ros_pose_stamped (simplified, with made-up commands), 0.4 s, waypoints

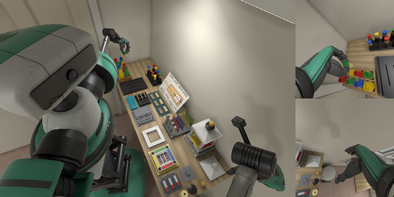R 577 -133 384, 0 0 -100, 100 0 0, 96, tips 15 -12 123, 21 106 124, 4 106 125, -13 107 122, -28 104 102. L 55 728 235, 1 0 -100, -57 -82 0, 14, tips 15 -32 124, 24 -61 125, 6 -61 125, -10 -42 56, -22 -41 51. Base. Camera 254 -248 894, -1 62 -78, 100 3 1
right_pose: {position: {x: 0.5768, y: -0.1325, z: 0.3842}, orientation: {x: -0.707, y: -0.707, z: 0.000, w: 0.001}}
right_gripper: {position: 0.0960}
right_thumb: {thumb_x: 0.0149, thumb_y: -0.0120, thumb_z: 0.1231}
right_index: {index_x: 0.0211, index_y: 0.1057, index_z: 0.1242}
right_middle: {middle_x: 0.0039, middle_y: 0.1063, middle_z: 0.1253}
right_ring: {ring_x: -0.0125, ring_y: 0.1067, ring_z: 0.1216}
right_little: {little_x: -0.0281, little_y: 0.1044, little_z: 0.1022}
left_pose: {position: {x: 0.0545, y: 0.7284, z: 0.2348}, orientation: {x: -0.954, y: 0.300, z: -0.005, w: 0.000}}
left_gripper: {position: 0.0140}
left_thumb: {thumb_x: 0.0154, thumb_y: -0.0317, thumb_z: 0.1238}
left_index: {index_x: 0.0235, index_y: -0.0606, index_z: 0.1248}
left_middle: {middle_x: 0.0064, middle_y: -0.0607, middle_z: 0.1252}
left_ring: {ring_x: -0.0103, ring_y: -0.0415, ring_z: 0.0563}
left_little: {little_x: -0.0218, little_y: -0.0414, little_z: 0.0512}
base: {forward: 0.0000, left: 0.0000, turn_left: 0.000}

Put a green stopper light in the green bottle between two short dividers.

right_pose: {position: {x: 0.5768, y: -0.1325, z: 0.3842}, orientation: {x: -0.707, y: -0.707, z: 0.001, w: 0.000}}
left_pose: {position: {x: -0.0278, y: 0.7415, z: 0.2324}, orientation: {x: -0.954, y: 0.300, z: -0.001, w: 0.003}}
left_gripper: {position: 0.0005}
left_thumb: {thumb_x: 0.0164, thumb_y: -0.0479, thumb_z: 0.1181}
left_index: {index_x: 0.0221, index_y: -0.0530, index_z: 0.1222}
left_middle: {middle_x: 0.0060, middle_y: -0.0521, middle_z: 0.1216}
left_ring: {ring_x: -0.0103, ring_y: -0.0435, ring_z: 0.0553}
left_little: {little_x: -0.0210, little_y: -0.0404, little_z: 0.0524}
base: {forward: 0.0000, left: -0.0001, turn_left: 0.000}
